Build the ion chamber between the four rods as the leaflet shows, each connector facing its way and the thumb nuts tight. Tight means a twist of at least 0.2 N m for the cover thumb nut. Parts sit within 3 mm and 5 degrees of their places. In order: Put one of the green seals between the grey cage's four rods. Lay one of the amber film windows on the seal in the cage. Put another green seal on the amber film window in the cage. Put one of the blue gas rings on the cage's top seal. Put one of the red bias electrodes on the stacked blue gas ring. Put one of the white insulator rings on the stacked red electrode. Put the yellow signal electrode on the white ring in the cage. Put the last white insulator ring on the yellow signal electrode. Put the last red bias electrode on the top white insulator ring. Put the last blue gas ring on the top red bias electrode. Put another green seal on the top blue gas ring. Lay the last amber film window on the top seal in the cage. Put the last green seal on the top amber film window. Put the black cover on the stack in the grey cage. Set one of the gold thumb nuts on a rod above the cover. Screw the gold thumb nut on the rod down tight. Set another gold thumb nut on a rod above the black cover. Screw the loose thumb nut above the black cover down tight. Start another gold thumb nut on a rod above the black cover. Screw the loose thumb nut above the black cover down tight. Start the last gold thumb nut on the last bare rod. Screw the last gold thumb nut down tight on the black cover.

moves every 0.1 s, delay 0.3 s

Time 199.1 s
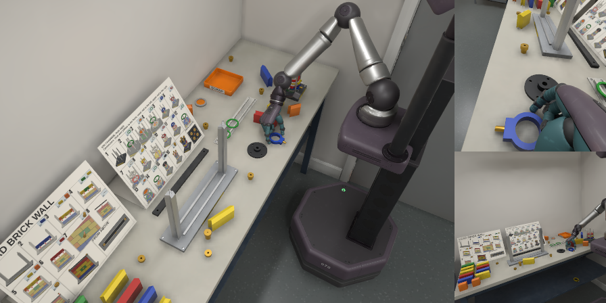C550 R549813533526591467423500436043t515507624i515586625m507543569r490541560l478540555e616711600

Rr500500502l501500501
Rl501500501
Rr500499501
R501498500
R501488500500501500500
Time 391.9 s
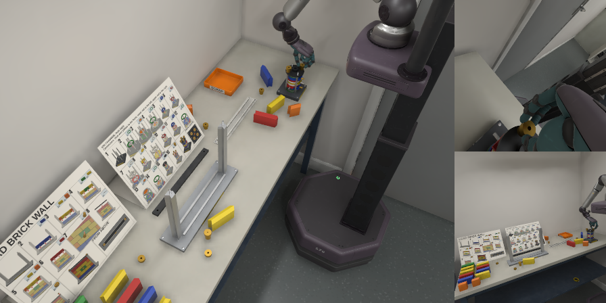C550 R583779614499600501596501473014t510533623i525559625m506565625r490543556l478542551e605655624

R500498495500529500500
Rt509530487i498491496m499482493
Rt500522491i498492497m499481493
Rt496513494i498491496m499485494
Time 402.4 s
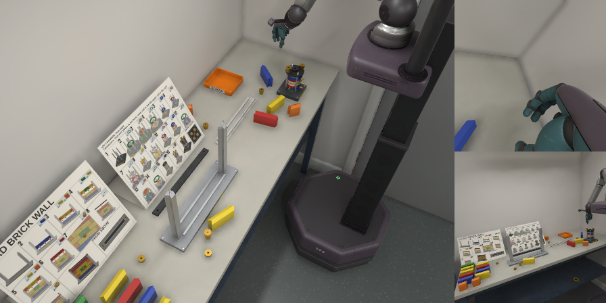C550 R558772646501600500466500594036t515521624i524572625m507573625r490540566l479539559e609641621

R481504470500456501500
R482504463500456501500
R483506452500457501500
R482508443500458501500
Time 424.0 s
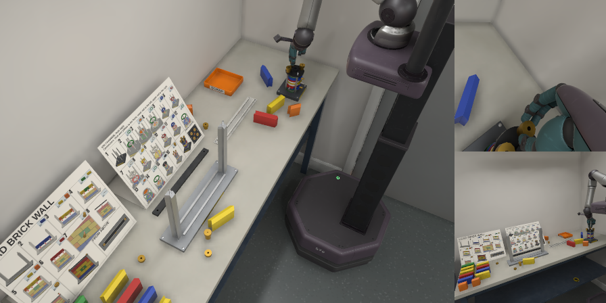C550 R573778618499600500519500598016t515532624i524561625m506564624r490543556l478542551e586642608

R502500500500563499500
R502500500499563500500
R502500500499562500500
R502499500499562500500
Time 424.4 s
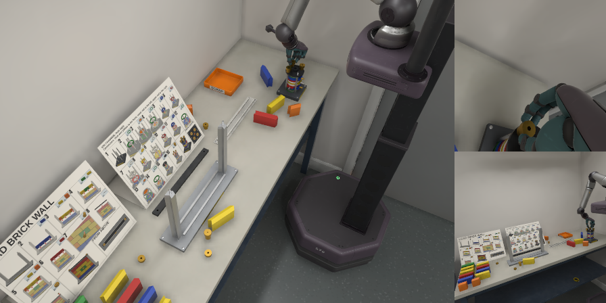C550 R573778618499600501576500565016t515532624i524561625m506564624r490543556l478542551e586645610

R502500500499557500500
R502499500499549500500
R502500500499535500500t501510497i499496499m500496499
R501499500500521500500t500501500i500500501m500499500
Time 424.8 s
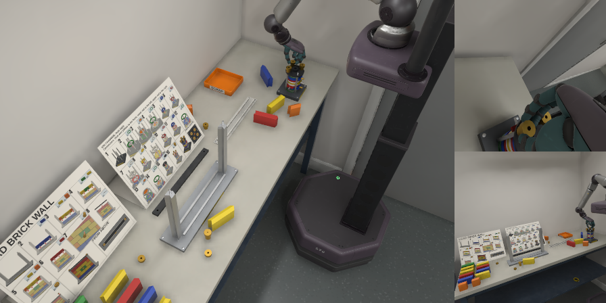C550 R573778619500600501600500504016t515532624i524561625m506564624r490543556l478542551e591651616

R501500499t500498500i500502500m500502500
Rt500496500i500504500m500504500
Ri500505500m500504500
R501500499500500500500i500503500
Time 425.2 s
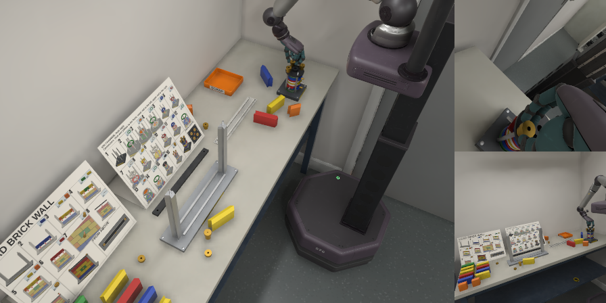C550 R573778619500600500595500467018t514531624i524562625m506565625r490543556l478542551e596655620

Rm500503500
Rm500504500
hold
Rm500504501
Rm500504501
Rm500505501
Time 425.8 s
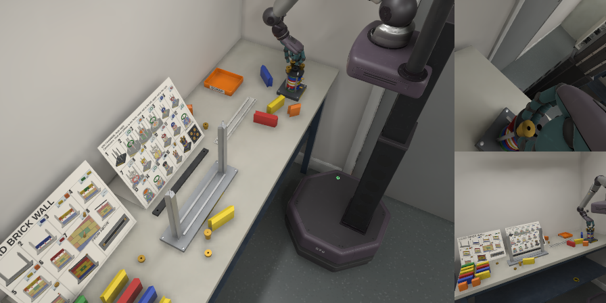C550 R573778619500600500594500466025t514527624i524567625m506568624r490543556l478542551e597656620

hold
Rm500505502
Rm500505502
hold
Rm500505502
R501497499500495500500
R501493498500488500500m500506502
R501490498500472500500
R501490498500452500500m500504500
R501492499500436500500
R501495498500427500500t501498500i500501500m500497499r500499502l500499501
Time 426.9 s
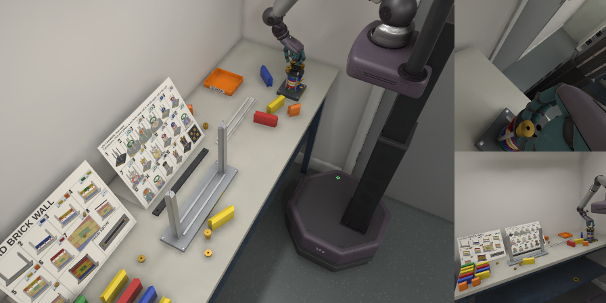C550 R573778619500600500595500470027t514527624i524567625m506571625r490543556l478542551e596655620

R501497499501423500500i500502500m500494499r500498504l500498504
R501498498501421500500t501498500m500495500r500499503l501497504
R501499498500422500500r500499506l501499505
R501499497500424500500t500499500e493481485
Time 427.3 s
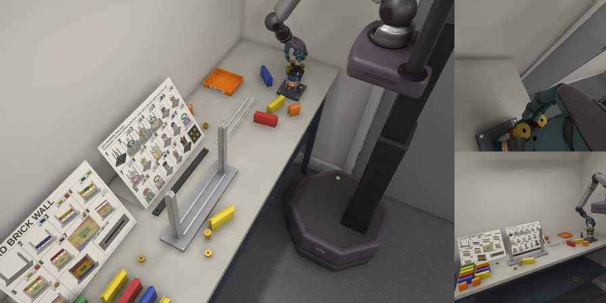C550 R573775618500600500596500526029t514527624i524567625m506574625r490543556l478542551e591648614

R501499497500426499500i500501500r500499504l500500503
R501499497500429500500r500500502e512491505
R502500496499431500500r500500502l500500502
R502500497499432500500
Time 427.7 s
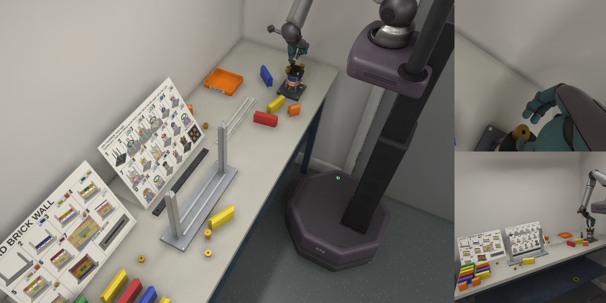C550 R573775619500600501546499589029t515525624i524568625m506569625r490541563l479539557e586640608

R502500497499432500500e543498527
R502499498500433501500
R503499498500435501500
R503499499500437501500
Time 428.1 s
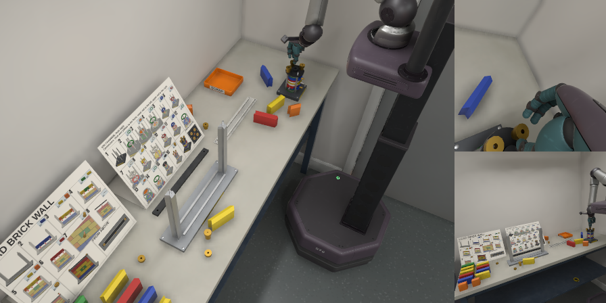C550 R573775619501600500472500596030t515525624i524569625m506569625r490540565l478539559e591638610

R503500500500441501500
R504500501500447501500
R504500502500454501500e581516525
R504499504500462500500e575519520
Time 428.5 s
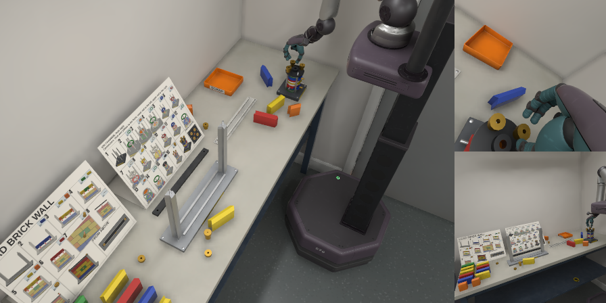C550 R573775618500600500417500556030t515525624i524569625m506569625r490540566l478539559e606637618

R504499506501469500500e547513512
R502499507502469500500e498500500
R501500504502465500500e460493491
R500500501500456500500
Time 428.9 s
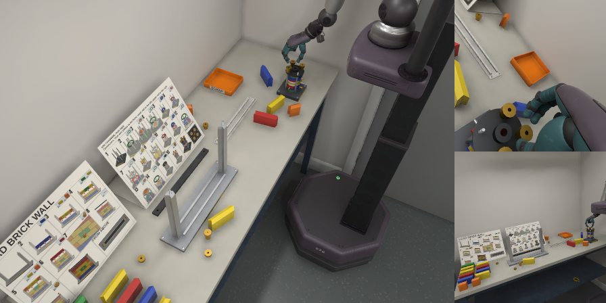C550 R573775617500600499400500505030t515525624i524569625m506569625r490540566l478539559e627640625

R501500498500444499500
R503500498499437498500
R504503498500444498500
R504506499499457498500e462515490
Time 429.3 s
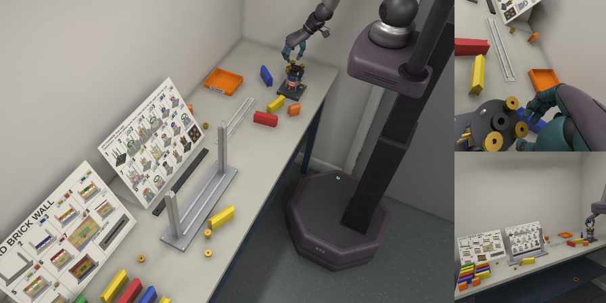C550 R573775619499600501405499470030t515525624i524569625m506569625r490540566l478539559e622639624

R503506499500475499500
R502503500500487499500
hold
hold
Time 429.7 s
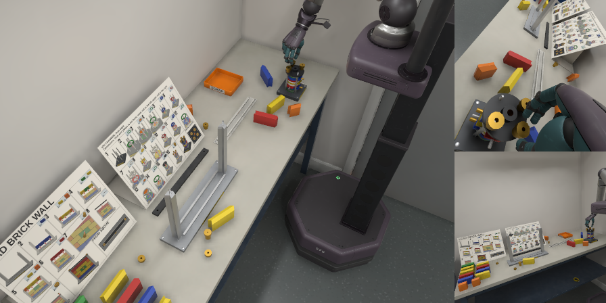C550 R573776619499600500438500422030t515525624i524569625m506569625r490540566l478539559e603641619

hold
hold
R501502499t500501500m500499500
R501505498t500506499i500498500m500497499r500500499l501500499
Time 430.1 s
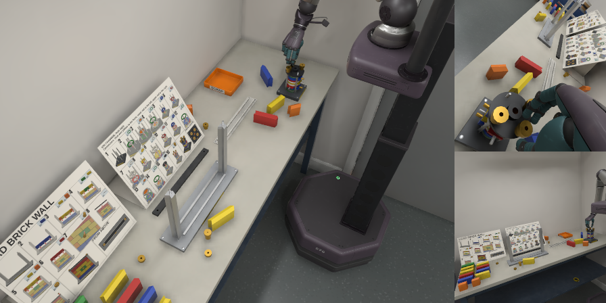C550 R574777619500600500447500415030t515525624i524569625m506569625r490540566l478539559e601643618

Rt500504500i500496500m500495500r500500501l501500500
R501503499t500503500r500500501
Rt500502500i500496500m500496500
Rt500503500i500496500m501500500
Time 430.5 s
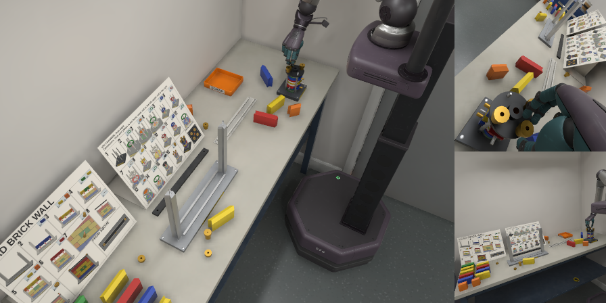C550 R574778619500600500447500415025t515528624i524568625m506567625r490540565l479539559e601643618

Ri500496500
Rt500501500i499500500m500498499
Rt501508498i499496499m499493498r500500498l500500498
R501500499500502500500t501513496i499494498m499491497r500500497
R501500499500510500500i499493498m500493497r500500497l501500497
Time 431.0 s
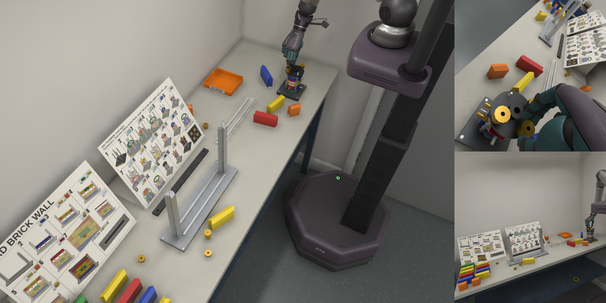C550 R574778619500600500447500415020t515530624i524564625m506565625r490540566l479539559e601644619

R501499499500521500500t501513496i499493498m500492497r500500497
R501499499500536501500r500500497l501500498
R501499499500548501500r500500497l500500498e549493516
R501500499500554501500t502514496i499493498r500500497l500500498
R501500499500555501500t502515496r500500497l500500498
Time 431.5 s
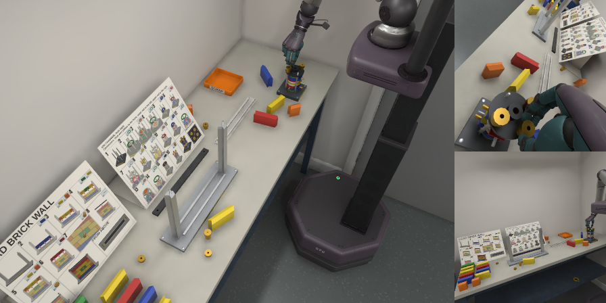C550 R574778618500600500437500422018t515531624i524563625m506563625r490540562l480539556e602644619

R501500499500548500500l500501498
R502499498499537499500t501516495r500501498l500501498e576520516
R502499497499527499500t501519493i498491497m500492497e543512508
R501499496498524500500t501520493r499501498l500501499
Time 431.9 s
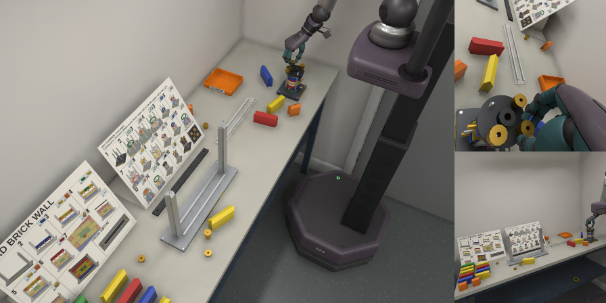C550 R573779618499600501405499467017t516531624i524563625m506562625r491540559l479539553e619642624

R500499497499527500500i498490497r499501499l500501499
R500499498500534500500m499490496
R500500498501542499500i499491497r500502499l500501499
R500500500502550499500
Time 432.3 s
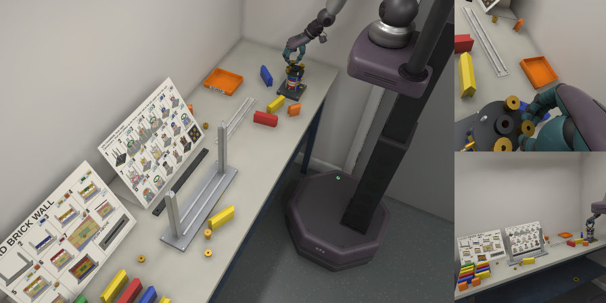C550 R574778618499600499400499499017t514531624i524563625m506563625r490541557l479541552e636646628

R500499501502557499500
R501499501502561499500t506520493i499495498
R501499501502564499500e442504477
R502500501502565499500
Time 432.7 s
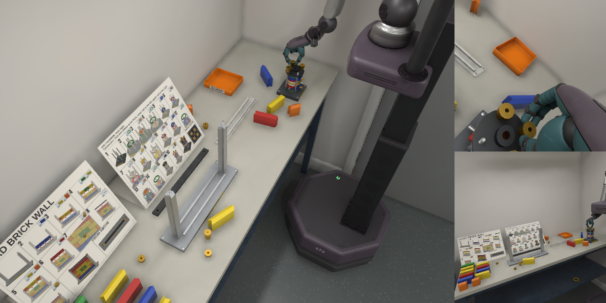C550 R573779617499600498409500542016t513531624i524560624m505563625r490543556l478542551e619642624

R501499501502565499500
R501499500501565499500e463506480
R501499500501565499500
R501499500501566499500t501519494i499492498e481509491
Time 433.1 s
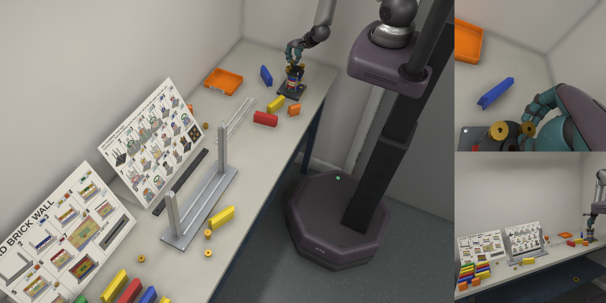C550 R573779618499600499455500590016t516531624i524562624m505563625r490543556l478542551e601643618

R501499500500566499500
R501499500500566499500
R501499500500565500500
R501499500500565500500e508522513
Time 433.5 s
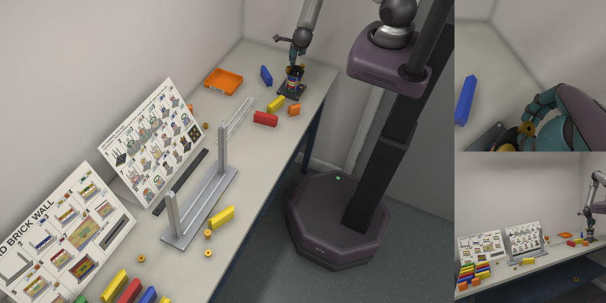C550 R573779618499600500523500597016t516531624i524561625m505562625r490543556l478542551e591644613

R501500499500565500500
R501500500499565500500
R501500500499565500500
R501500500499565500500
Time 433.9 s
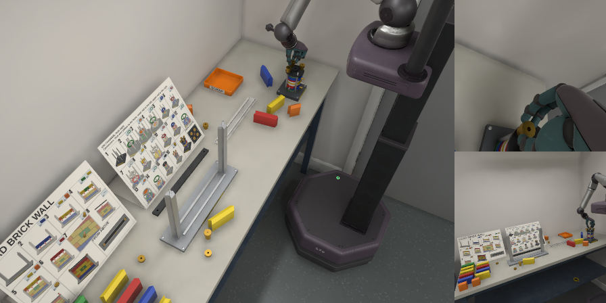C550 R573779619499600501580500560016t515531624i524561625m505563625r490543556l478542551e591649615

R501499499499565500500
R501499499499561500500
R501499499499552500500
R501500499500539500500t501512497i499496499m500494498
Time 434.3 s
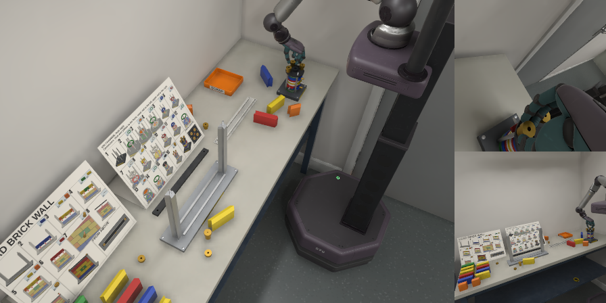C550 R573779619500600501600500495016t515531624i524561625m505563625r490543556l478542551e597656620

R501499500500524500500t500502500i500499500m500499500
Rt500498500i500502500m500501500
R500500499t500497500i500504500m500503500
R500500499t501495500i500506500m500505500r500499501l500499501
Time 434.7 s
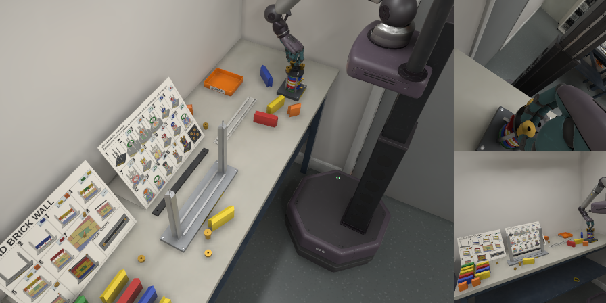C550 R573779619500600500583500444017t515531624i524561625m506563625r490543556l478542551e604661625

Rt500495500i500505500m500505499r500499502
Rt500497500r500498506l501498505
Rm500501500r500499504l501499504
Ri499501500l501499506
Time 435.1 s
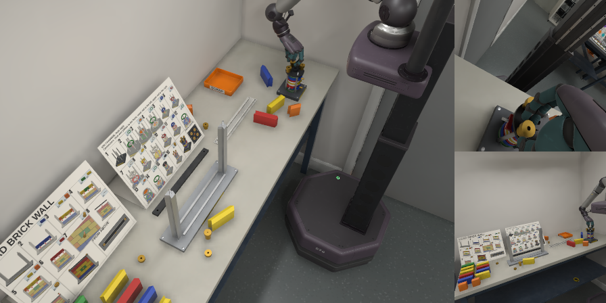C550 R573779619500600500579500439026t515526624i524567625m506568626r490542556l478542551e606661625

Rr500498503l500499504
Rr500498503
Rr500499503l500500502
hold
